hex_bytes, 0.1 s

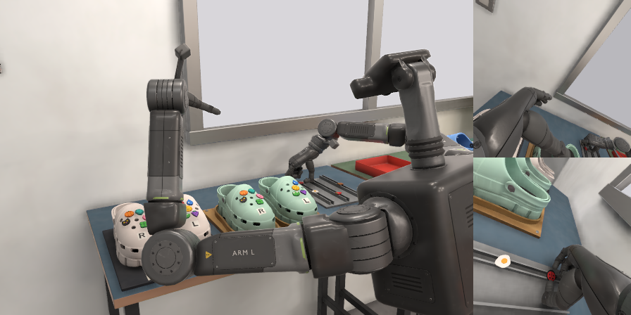R 215 493 1362, -2 100 0, -99 -2 -12, 13, tips 17 27 107, 18 67 108, 6 43 74, -10 40 66, -21 40 59. L -100 152 992, 58 38 72, 77 3 -64, 96, tips 15 12 123, 21 -106 124, 4 -106 125, -13 -107 122, -28 -104 102. Base. Camera 509, -1 27 96, 100 3 0

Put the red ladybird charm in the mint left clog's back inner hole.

800800800800800800E4F8008008008037EA800800800800800800800800800800800800800800800800000800800800800800800800800800800800800800800800800800800
